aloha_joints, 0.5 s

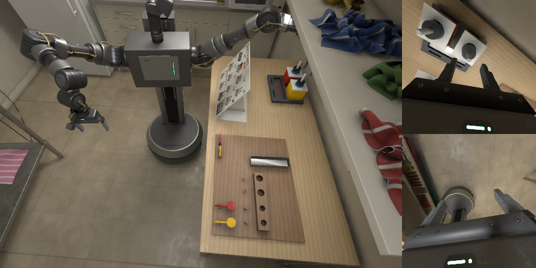R joints 136 33 -128 103 -73 35 152, 512 -300 154, 0 0 -100, 0 -100 0, 110. L joints -11 134 -62 57 -36 74 -3, 189 842 223, 0 0 -100, 98 22 0, 54. Torso joints 612. Base. Camera 1076 177 949, -54 4 -84, 5 100 2
[-0.185, 2.342, -1.089, 0.996, -0.626, 1.289, -0.051, 0.49, 2.380, 0.575, -2.229, 1.792, -1.274, 0.605, 2.655, 1.00, 0.612, 0.000, 0.000, 0.000]

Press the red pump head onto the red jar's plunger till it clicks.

[-0.191, 2.343, -1.084, 0.995, -0.626, 1.290, -0.048, 0.49, 2.376, 0.575, -2.232, 1.785, -1.273, 0.605, 2.648, 1.00, 0.612, 0.055, -0.001, -0.059]
